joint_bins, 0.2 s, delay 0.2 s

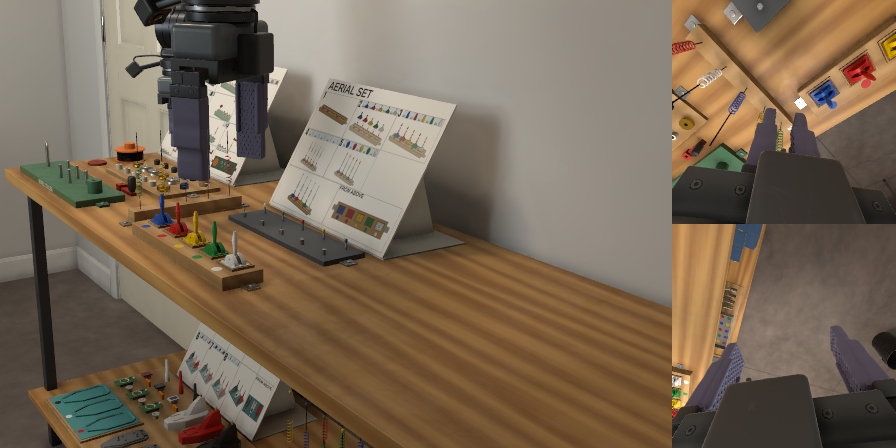R joints 16 0 -3 86 2 -102 1, 522 -226 1100, 0 0 -100, 0 -100 0, 94. L joints -37 79 -52 106 -1 -24 93, 21 456 952, 0 0 -100, 16 -99 0, 19. Torso joints 741. Base. Camera 928 -904 1268, -38 88 -29, 92 40 2

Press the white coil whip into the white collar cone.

128 128 128 128 128 128 128 255 122 143 122 118 139 150 136 50 128 128 128 128
